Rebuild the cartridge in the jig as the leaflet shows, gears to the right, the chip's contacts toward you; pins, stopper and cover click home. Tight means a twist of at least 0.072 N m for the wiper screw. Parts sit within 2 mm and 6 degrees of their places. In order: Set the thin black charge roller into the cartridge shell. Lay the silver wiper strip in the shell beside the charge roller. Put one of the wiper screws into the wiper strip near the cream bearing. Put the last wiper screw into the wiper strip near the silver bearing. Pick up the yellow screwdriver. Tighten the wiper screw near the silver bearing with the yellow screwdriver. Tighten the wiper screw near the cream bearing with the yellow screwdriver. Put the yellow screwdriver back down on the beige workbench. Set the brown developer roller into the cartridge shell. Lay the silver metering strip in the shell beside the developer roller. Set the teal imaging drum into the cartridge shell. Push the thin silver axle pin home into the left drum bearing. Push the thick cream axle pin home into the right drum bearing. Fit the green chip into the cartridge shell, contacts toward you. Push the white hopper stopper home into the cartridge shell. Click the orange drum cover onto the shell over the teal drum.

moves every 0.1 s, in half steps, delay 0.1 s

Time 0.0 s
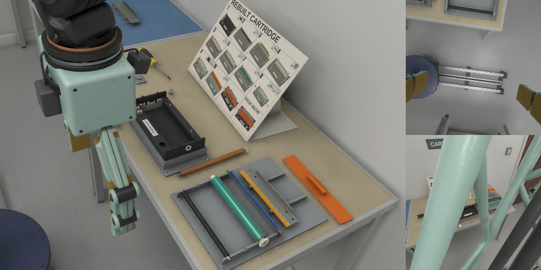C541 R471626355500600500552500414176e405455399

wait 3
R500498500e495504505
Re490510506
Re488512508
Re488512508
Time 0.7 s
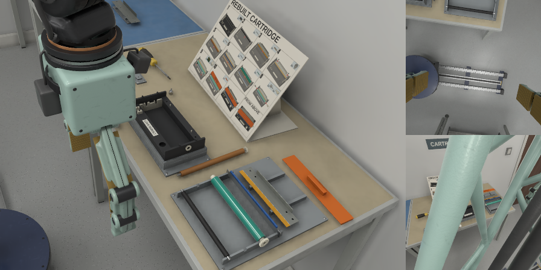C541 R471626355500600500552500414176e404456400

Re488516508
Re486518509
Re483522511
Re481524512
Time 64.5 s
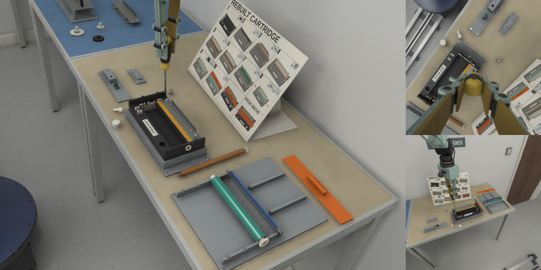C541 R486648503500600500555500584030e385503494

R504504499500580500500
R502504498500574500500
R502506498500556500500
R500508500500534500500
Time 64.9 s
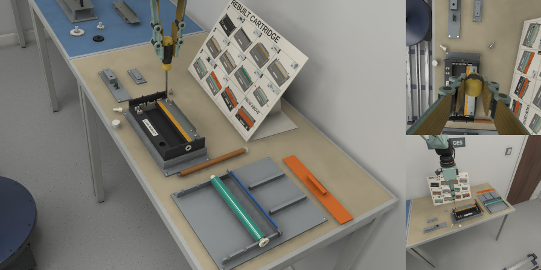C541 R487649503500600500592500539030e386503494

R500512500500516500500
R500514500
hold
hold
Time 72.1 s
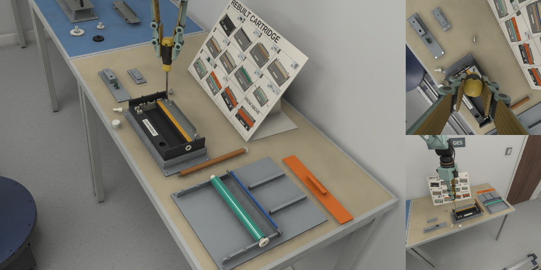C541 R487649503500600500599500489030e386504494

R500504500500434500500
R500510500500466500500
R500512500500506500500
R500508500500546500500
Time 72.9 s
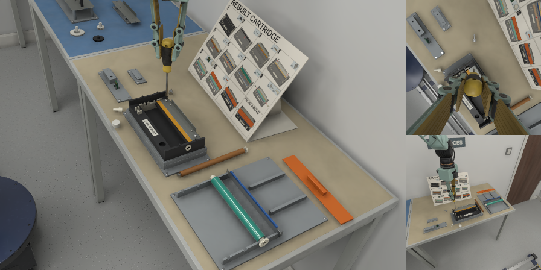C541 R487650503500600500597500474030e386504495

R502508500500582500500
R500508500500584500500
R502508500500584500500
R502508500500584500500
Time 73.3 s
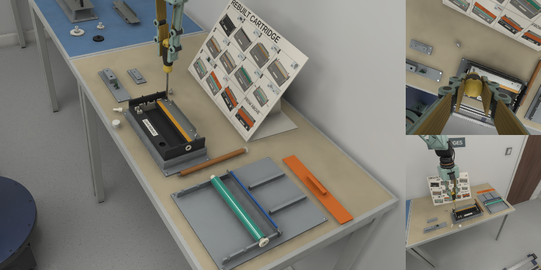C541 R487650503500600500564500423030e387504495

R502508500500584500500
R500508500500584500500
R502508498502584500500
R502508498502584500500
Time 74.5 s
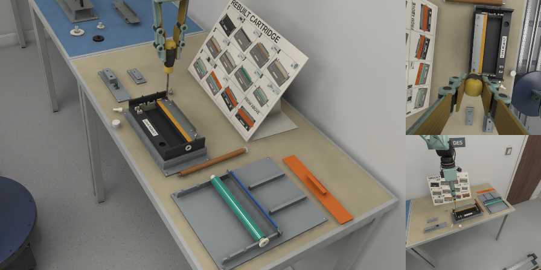C541 R488650502500600500409500459030e387504494

R500508498502584500500
R500508498502584500500
R498508498502584500500
R498508500500584500500
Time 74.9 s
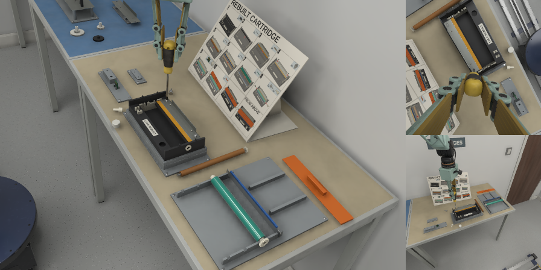C541 R488650502500600500402500519030e388505494

R498508500500584498500
R498508500500584500500
R500508500500584500500
R498508500502584500500
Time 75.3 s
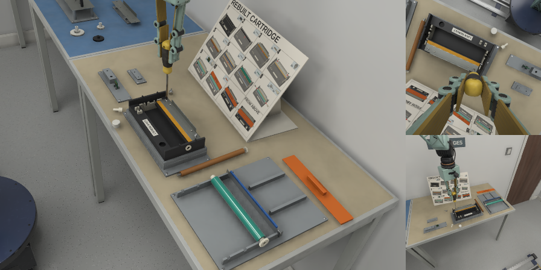C541 R488650502500600500431500572030e387504494

R498508500500584498500
R498508500500562500500
R500508500500530500500
hold
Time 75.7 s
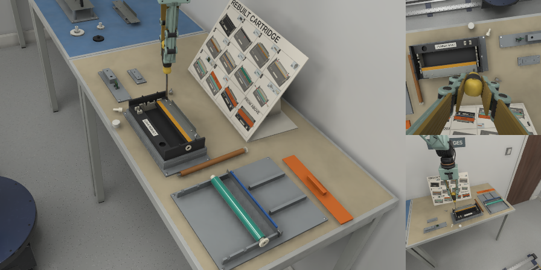C541 R487650502500600500474500597030e387504494

R500508500
hold
R502504500500500500500
R500496500500498500500
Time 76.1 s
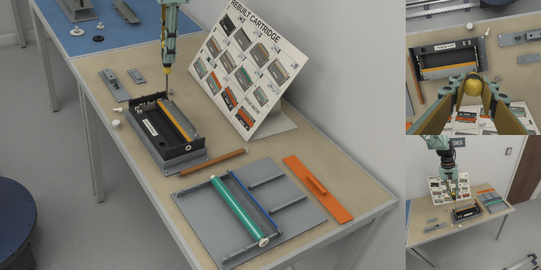C541 R487650502500600500475500597030e387504494

R500492500500476500500
R500492500500444500500
R502498500500426500500
R502500500500420500500
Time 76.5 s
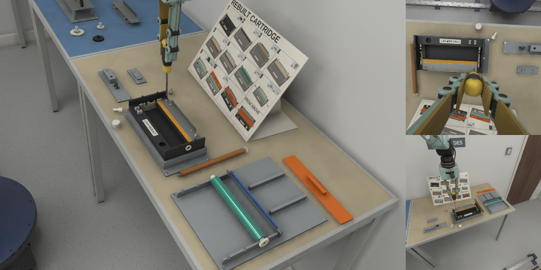C541 R487649502500600500449500586030e386504494

R502500500500418500500
R502500500500420500500
R502500502500420500500
R502500502500420500500
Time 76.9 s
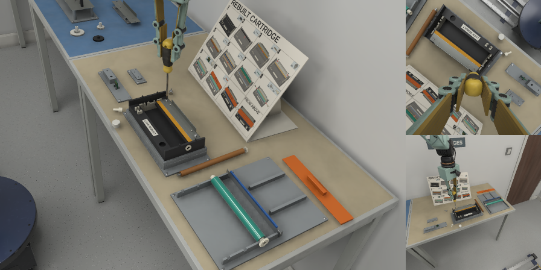C541 R488649502500600500409500542030e387504494

R500498502500418500500
R500500500500418500500
R500500502500420500500
R502500502500420500500
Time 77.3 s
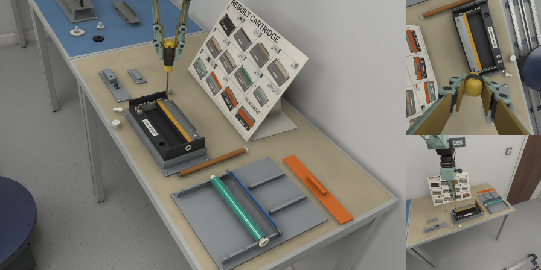C541 R488649502500600500402500482030e387504494

R502500502500418500500
R500500502500418500500
R498500502500420500500
R498498502500420500500
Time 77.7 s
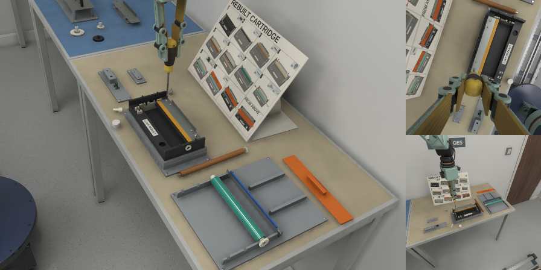C541 R488649503500600500430500429030e387504495

R500498500500418500500
R500500500500418500500
R500500502500420502500
R498500502500420500500
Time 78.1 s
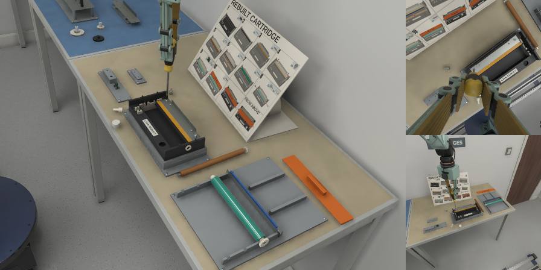C541 R488649503500600500484500401030e387504494

R498500502500418500500
R498498500500418500500
R498500500500418500500
R498500500500420500500
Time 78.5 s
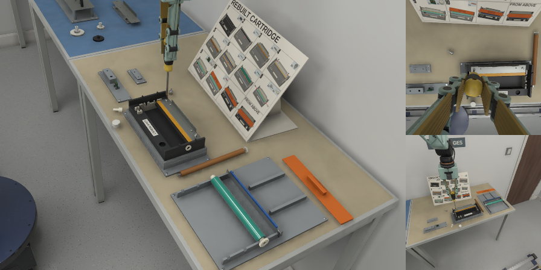C541 R487649503500600500544500410030e387504495

R498500500500420500500
R498500500500418500500
R498500498500418500500
R498498498500420500500
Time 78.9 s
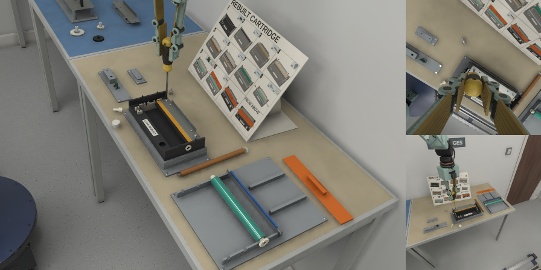C541 R487649503500600500587500452030e386504495

R498498498500420500500
R500500500500418500500
R500502498500420500500
R500506498500446500500
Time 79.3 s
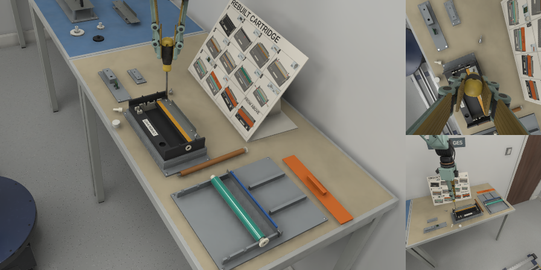C541 R487649503500600500599500511030e386504494

R498512500500482500500
R500512502500524500500
R500508502500560500500
R502508502500578500500
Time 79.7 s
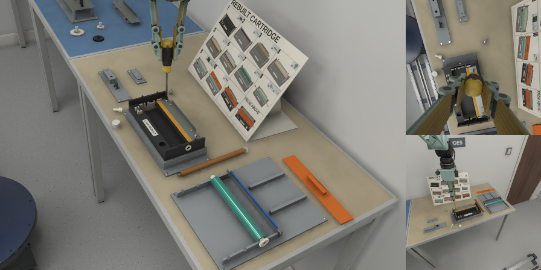C541 R487650503500600500599500513030e386504495

R502508502500584500500
R502508500500584500500
R502508500500584500500
R500508500500584500500
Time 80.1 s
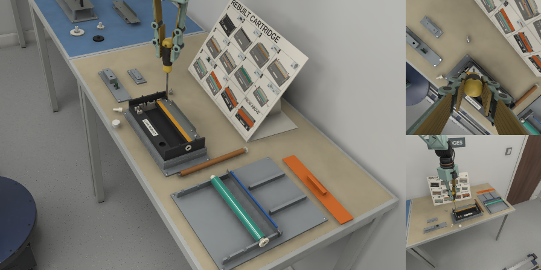C541 R487650503500600500589500454030e387504495

R500508500500584500500
R502508500500584500500
R502508500500584500500
R502508500500582500500
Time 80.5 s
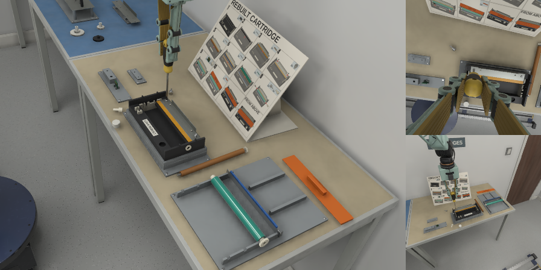C541 R487650503500600500546500411030e387504495

R500508500500584500500
R502508498502584500500
R502508498502584500500
R502508498500584500500
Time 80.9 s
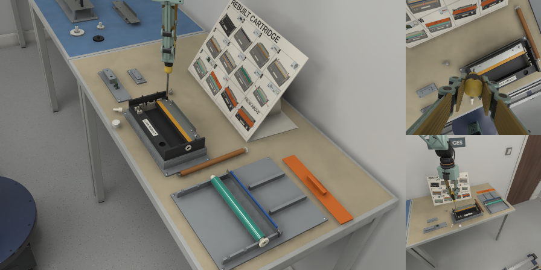C541 R488650503500600500486500401030e387504495

R500508500500584500500
R500508500500584500500
R500508498502584500500
R500508498502584500500
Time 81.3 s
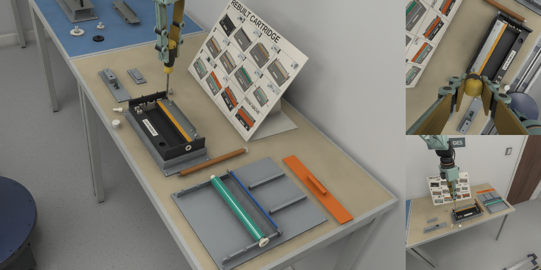C541 R488650503500600500431500427030e387504495

R500508498500584500500
R500508500500584500500
R500508500500584500500
R500508498502584500500
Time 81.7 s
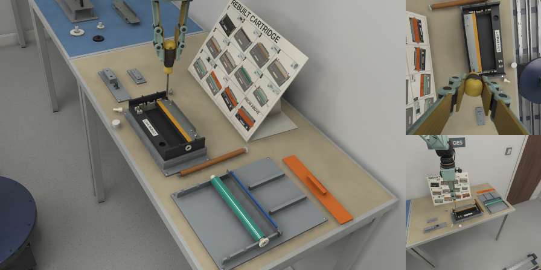C541 R488650502500600499402500480030e388504495

R498508498502582500500
R498508498500584500500
R498508500500584500500
R498508500500584500500
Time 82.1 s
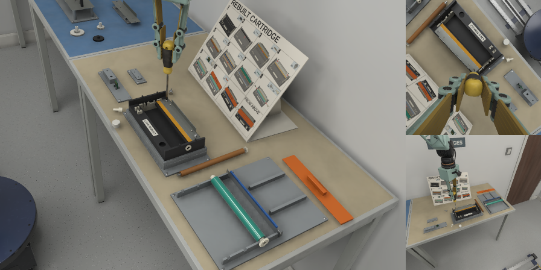C541 R488650502500600500409500540030e388504494

R500508500500584500500
R498508500500584500500
R498508500500582500500
R498508500500578498500
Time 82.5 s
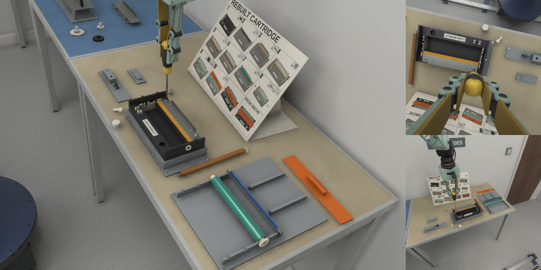C541 R487650502500600500448500586030e387504494

R500508500500550500500
hold
R500508500500504500500
hold
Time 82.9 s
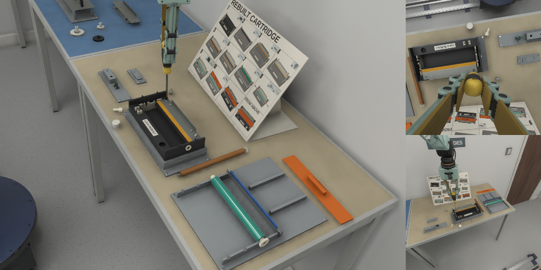C541 R487650502500600500475500597030e387504494

hold
R502502500500498500500
R502494500500492500500
R502494500500464500500
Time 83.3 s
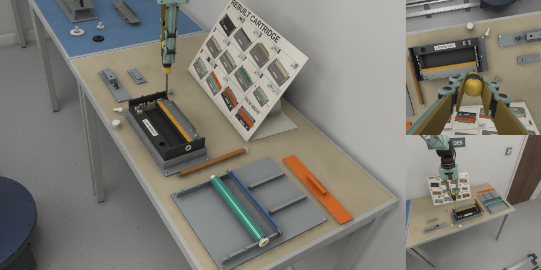C541 R487650502500600500474500597030e387504494

R502496500500434500500
R502500500500422500500
R500498500500420500500
R502498500500418500500
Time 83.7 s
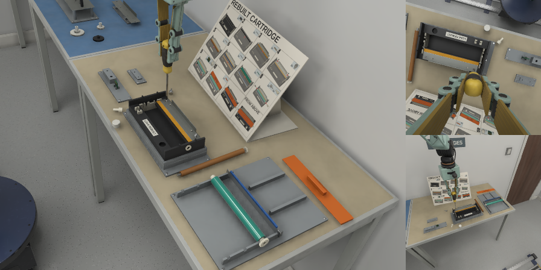C541 R488650502500600500433500574030e387504494

R502500500500418500500
R502500502500420500500
R500500502500420500500
R500498502500418500500
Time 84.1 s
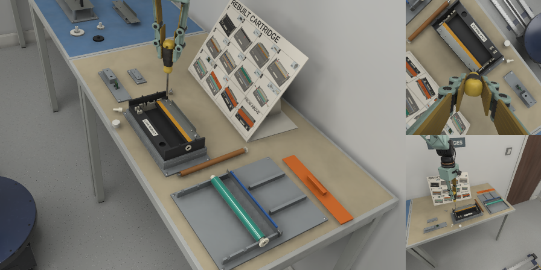C541 R488650502500600500402500522030e387504494

R502500500500418500500
R502500502500420500500
R500500502500420500500
R500500502500418500500
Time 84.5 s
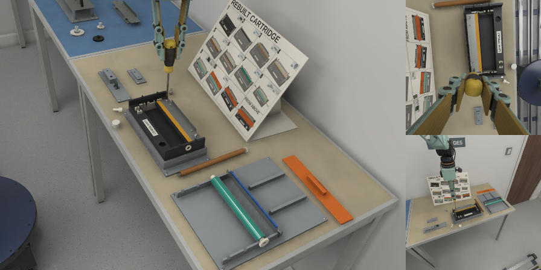C541 R488650503500600500408500462030e387504494

R500500500500418500500
R500500502500418500500
R498498502500420500500
R498498502500420500500
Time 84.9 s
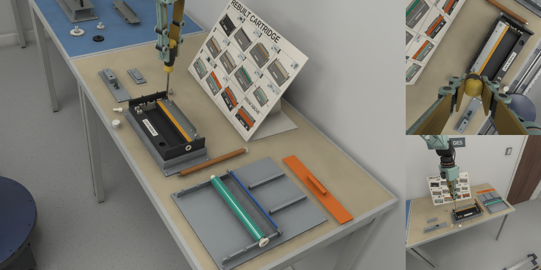C541 R488650503500600500447500415030e387504494

R500500500500418500500
R500500500500418500500
R498500502500418500500
R498500502500420500500
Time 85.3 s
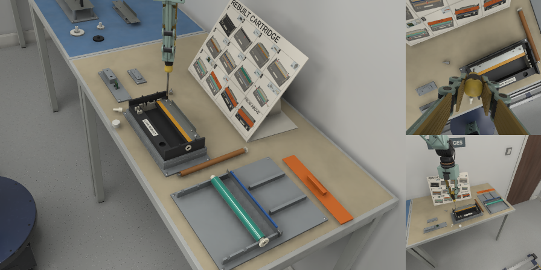C541 R488650503500600500505500400030e387504494

R498500500500420500500
R498500500500418500500
R498500500500418500500
R498500500498418500500
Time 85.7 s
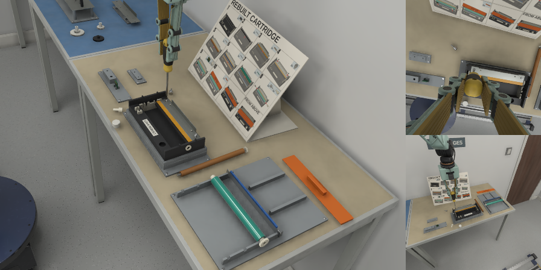C541 R487650503500600500562500421030e387504494

R498498500498420500500
R498498500500420500500
R500500498500418500500
R500502498500418500500
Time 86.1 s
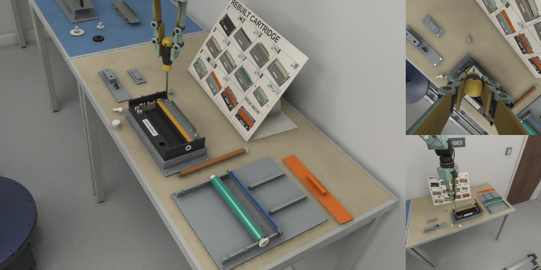C541 R487650503500600500596500471030e386504495

R498500498500420500500
R498500498500430500500
R500508500500460500500
R500514500500498500500
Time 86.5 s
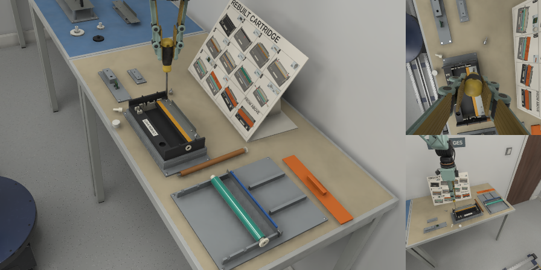C541 R487650503500600500597500525030e386504494

R500510500500538500500
R500508500500568500500
R502508502500582500500
R502508502500584500500
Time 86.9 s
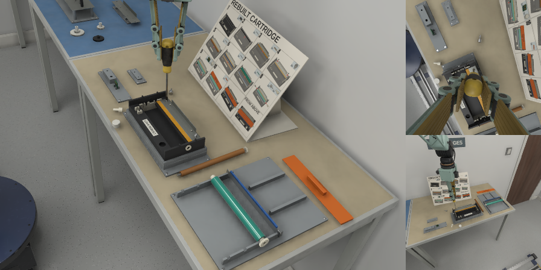C541 R487650503500600500600500493030e387504494

R502508502500584500500
R502508500500584500500
R502508500500584500500
R500508500500584500500
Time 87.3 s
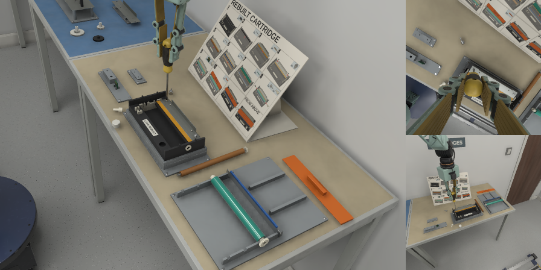C541 R487651503500600500577500436030e387504495

R502508500500584500500
R502508500500584500500
R502508500500584500500
R500508498500584500500
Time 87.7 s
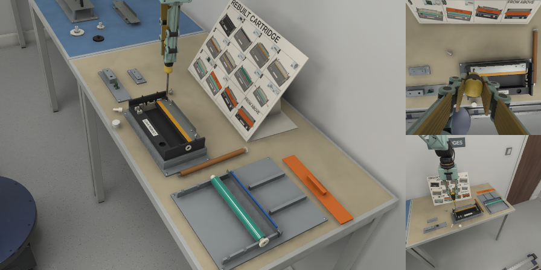C541 R488651503500600499526500403030e387504495

R500508498502584500500
R502508498502584500500
R502510500500584500500
R500510500500584500500
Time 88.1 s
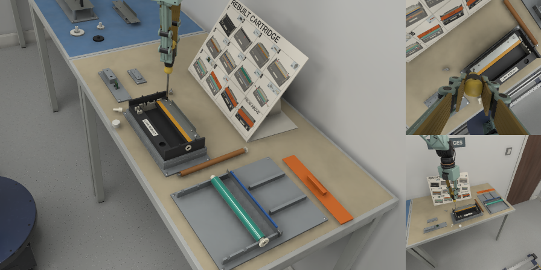C541 R488651503500600500465500406030e388505494

R500510498500584500500
R500510498502582500500
R500510498500584500500
R498510500500584500500
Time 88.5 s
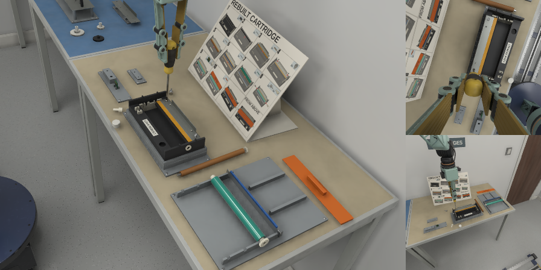C541 R488651502500600500418500443030e388505494

R500510498500584500500
R500510498500584500500
R500510498500584500500
R498510500500584498500
